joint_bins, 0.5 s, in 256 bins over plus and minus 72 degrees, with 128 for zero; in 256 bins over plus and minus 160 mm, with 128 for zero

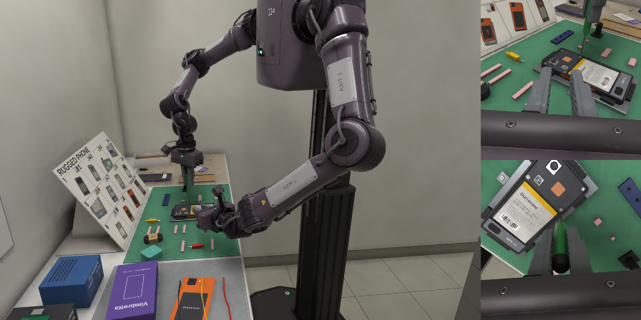R joints 56 44 -96 101 -64 -29 -77, 359 -167 110, 0 0 -100, 62 -78 0, 14. L joints 7 36 -62 76 -12 34 -166, 354 6 90, 31 -93 -21, -95 -31 0, 20. Torso joints 935. Base. Camera 504 862 562, -30 -89 -34, -95 32 0

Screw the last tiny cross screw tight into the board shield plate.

127 127 127 125 130 128 126 0 128 128 128 128 128 128 128 46 128 128 128 128
